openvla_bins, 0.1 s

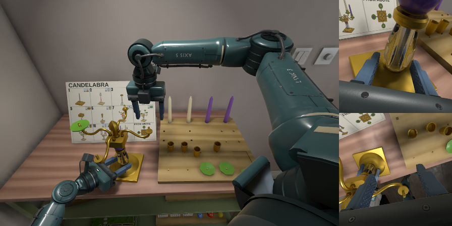R -68 9 519, 2 80 60, 100 4 -8, 72. L -187 198 604, 58 -19 79, 79 37 -48, 54. Base. Head -35 37. Camera 567, 0 -80 -61

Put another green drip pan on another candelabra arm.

144 136 130 129 119 122 167 128 128 128 128 128 128 126 128 128 128 128 128
